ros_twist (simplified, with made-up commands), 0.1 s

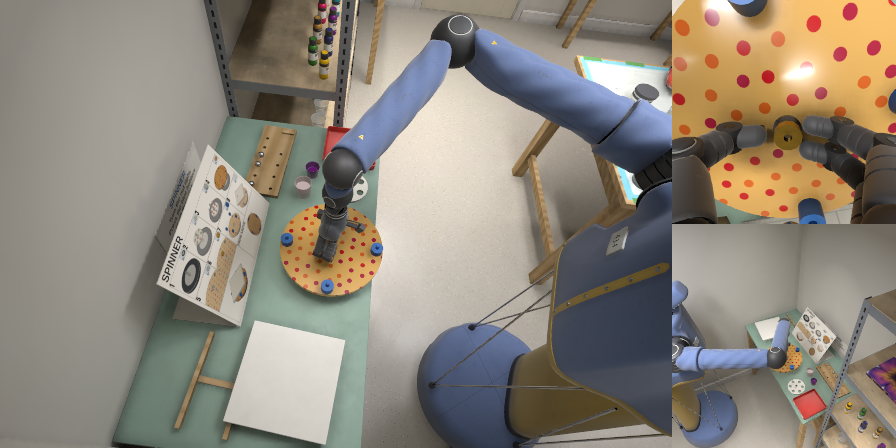R 759 5 67, 0 0 -100, 4 100 0, 36, tips 0 -30 158, 15 28 160, -15 28 160. Base. Camera 599 550 1114, 14 -50 -85, -93 -37 6

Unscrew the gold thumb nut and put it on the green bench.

twist: {linear: {x: -0.004, y: 0.000, z: 0.001}, angular: {x: -0.01, y: 0.00, z: -1.82}}
gripper: {position: 0.032}
thumb: {thumb_x: 0.000, thumb_y: 0.025, thumb_z: -0.010}
index: {index_x: 0.000, index_y: -0.012, index_z: -0.010}
middle: {middle_x: 0.000, middle_y: -0.012, middle_z: -0.010}
cmd_vel: {linear: {x: 0.000, y: 0.000}, angular: {z: 0.00}}
